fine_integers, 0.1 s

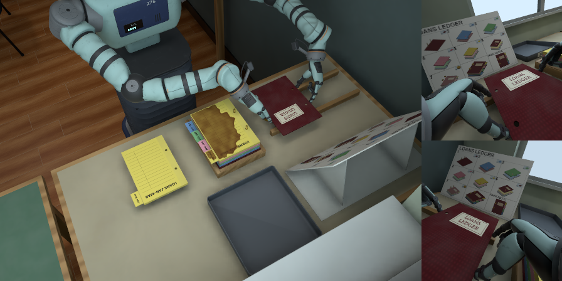R 545 236 841, 1 51 -86, 100 -3 -1, 45, tips 8 0 104, 11 79 105, 5 36 61. L 543 401 844, 0 -49 -87, -100 -1 1, 46, tips 9 0 105, 11 -79 105, 5 -37 61. Base. Camera 1161 -244 1809, -52 23 -83, 47 88 -5
54533,23602,84069,-19548,-18889,-5183,4516,757,11,10429,1081,7941,10473,529,3632,6068,54314,40085,84431,19436,-19167,5003,4551,868,9,10458,1058,-7935,10512,521,-3670,6120,0,0,0

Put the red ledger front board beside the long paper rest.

54433,25140,82064,-19466,-18871,-5302,4321,1321,88,10422,1371,7717,10536,526,3629,6141,54338,41156,82223,19454,-19195,5004,4388,1298,-28,10459,1279,-7835,10545,521,-3670,6183,13,-1,-1
